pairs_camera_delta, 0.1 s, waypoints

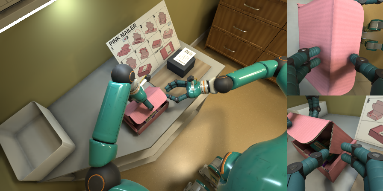R 119 -15 749, -90 13 41, 11 -85 52, 21, tips 0 -20 145, 12 19 147, -12 19 147. L 4 35 688, 29 42 86, 68 54 -49, 54, tips 0 36 146, 12 -35 146, -12 -35 147. Base. Camera 792, -10 -46 -88

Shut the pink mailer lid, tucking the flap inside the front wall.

R: position x=+8 y=-50 z=-32 rotation rx=+0.0 ry=+15.1 rz=-12.9 grip=-1 thumb thumb_x=+0 thumb_y=+0 thumb_z=+0 | L: position x=+0 y=+2 z=+4 rotation rx=+2.6 ry=-2.5 rz=+1.0 grip=-1 thumb thumb_x=+0 thumb_y=+0 thumb_z=+0 index index_x=+0 index_y=-1 index_z=+0 middle middle_x=+0 middle_y=+0 middle_z=+0 | base forward=+0 left=+0 turn_left=+0.0
